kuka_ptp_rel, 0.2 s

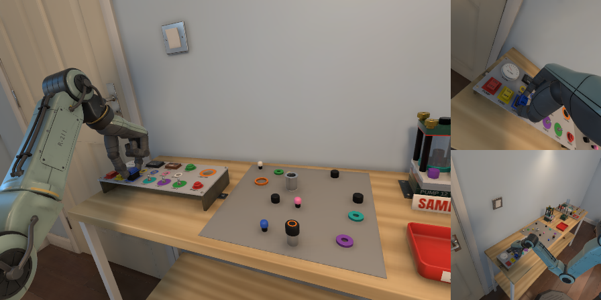R joints -46 5 126 -12 -99 15, 418 317 78, -4 -4 -100, 90 43 -5, 15, tips 21 31 149, 21 77 150, 9 54 75, -14 52 67. Torso joints 588. Camera 244 -345 333, 57 74 -35, 76 -64 -12

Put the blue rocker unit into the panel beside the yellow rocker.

PTP_REL {A1 -0.03, A2 -0.25, A3 -0.24, A4 0.00, A5 0.48, A6 0.13}
GRIP(0.3)
